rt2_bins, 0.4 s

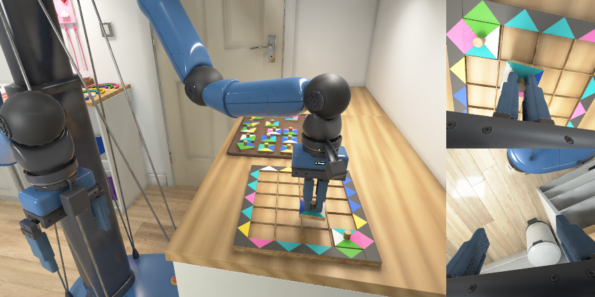R 259 -240 84, 0 0 -100, 0 100 0, 94. L 585 59 65, -2 0 -100, -96 -29 2, 12. Base. Camera 672 -436 430, -46 77 -44, 87 48 -5

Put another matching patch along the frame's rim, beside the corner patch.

0 128 128 128 128 128 128 0 139 105 111 130 127 144 238 128 128 128
